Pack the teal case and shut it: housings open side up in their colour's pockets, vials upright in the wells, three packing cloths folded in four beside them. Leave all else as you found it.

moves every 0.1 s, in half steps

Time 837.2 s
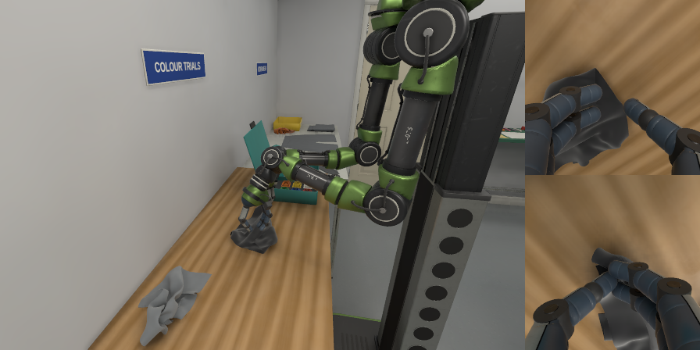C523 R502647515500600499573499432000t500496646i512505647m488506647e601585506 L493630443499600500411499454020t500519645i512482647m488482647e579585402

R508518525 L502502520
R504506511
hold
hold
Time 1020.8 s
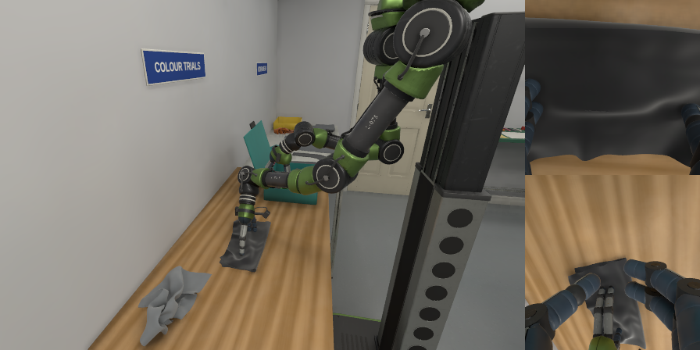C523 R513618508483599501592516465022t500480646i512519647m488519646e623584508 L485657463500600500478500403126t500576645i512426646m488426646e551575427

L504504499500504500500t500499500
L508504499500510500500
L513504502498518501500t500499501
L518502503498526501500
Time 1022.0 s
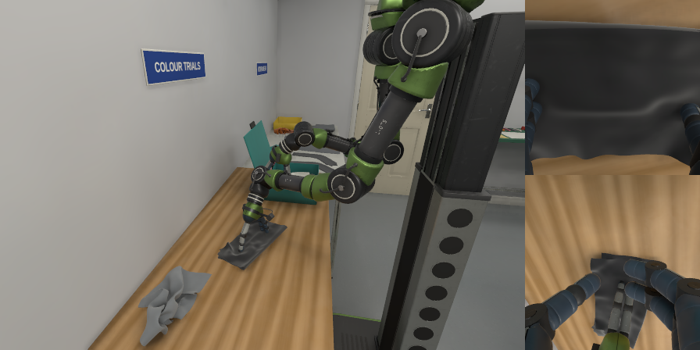C523 R513618508483599501592516465022t500480646i512519647m488519646e623584508 L490657465500600500441500419126t500575645i512425647m488425647e561580421

L520504502500534500500t500498501m500502501
L520504502498532501500
L520504502498532501500i500502500
L520504502498532501500t500498501m500502500
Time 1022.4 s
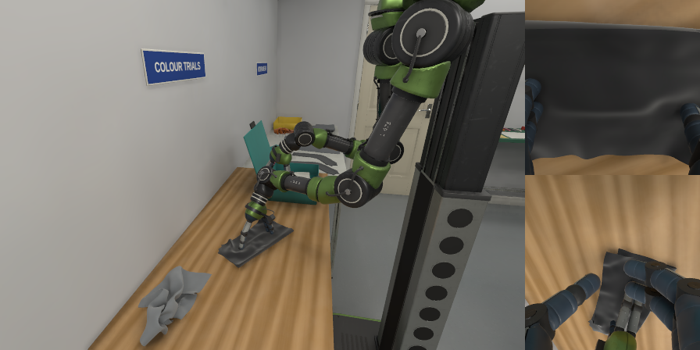C523 R513618508483599501592516465022t500480646i512519647m488519646e623584508 L493657466500600500426500433126t500574646i512426647m488426647e565581418

L520504502500532500500t500499501
L518504503500532500500i500501500
L520504502500532500500
L520504502498532501500
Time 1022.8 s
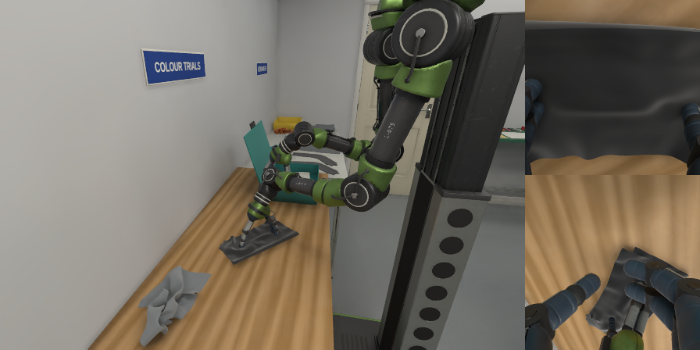C523 R513618508483599501592516465022t500480646i512519647m488519646e623584508 L496657467500600500416500445126t500576646i512427647m488427647e568583415

L520504502500532500500i500499500
L518504503500532500500
L518504503500532500500m500499500
L520504502500534500500
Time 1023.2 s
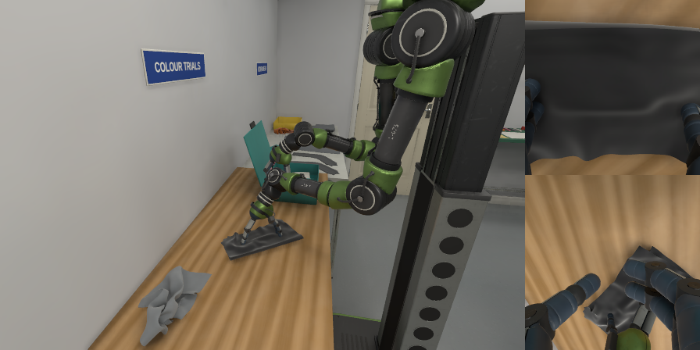C523 R513618508483599501592516465022t500480646i512519647m488519646e623584508 L498657468500600500407500464126t500576646i512426647m488426646e571584412

L520504502500534500500
L520504502500532500500
L520504502500532500500
L520504504500532500500t500497501
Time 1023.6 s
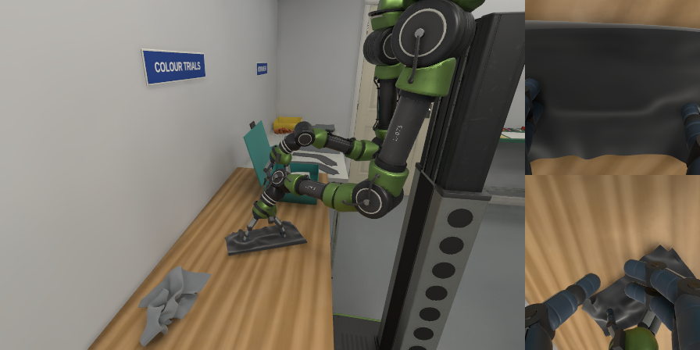C523 R513618508483599501592516465022t500480646i512519647m488519646e623584508 L501657468500600500402500479126t500575646i512426647m488426646e575584409

L520504502500532500500
L520504502500532500500m500501501
L518504503500532500500t500498500
L518504503500532500500
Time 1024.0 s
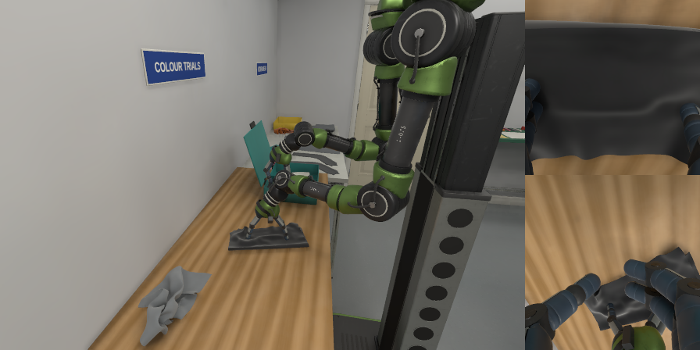C523 R513618508483599501592516465022t500480646i512519647m488519646e623584508 L504657469500600500400500500126t500574646i512426647m488426647e577585406

L520504502500532500500
L519504500500532500500i500501500
L517504501500528500500
L513504500500522500500t500499501
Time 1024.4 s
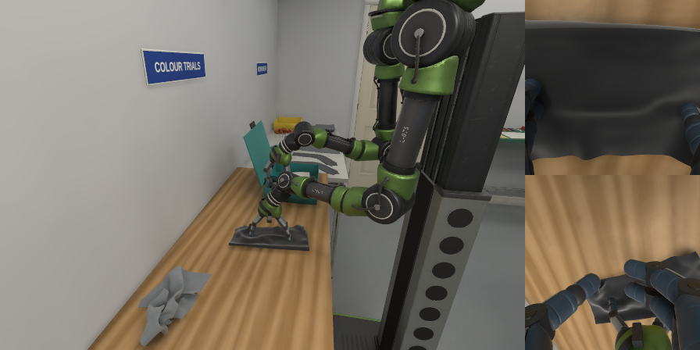C523 R513618508483599501592516465022t500480646i512519647m488519646e623584508 L506657470500600500401500516126t500574645i512426646m488426647e579585403

Lt500500501m500502500
L506504498
hold
Lm500501500
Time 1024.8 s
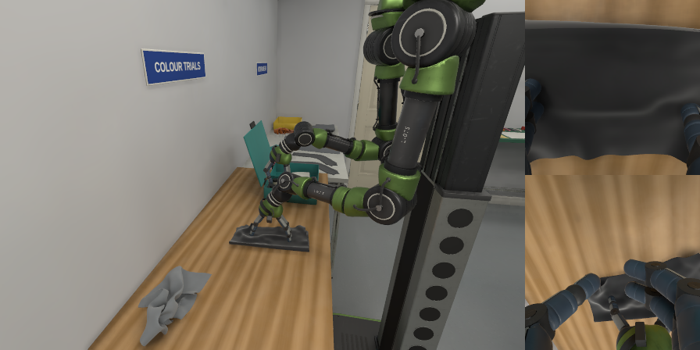C523 R513618508483599501592516465022t500480646i512519647m488519646e623584508 L507657470500600500402500521126t500575646i512427646m488427647e580585403

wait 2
R501506496 L503492495i500499500
R501514489499498498500 L502480493
R500518485 L501472491t500498500
R500518485499498498500 L499468492t500500499m500499500
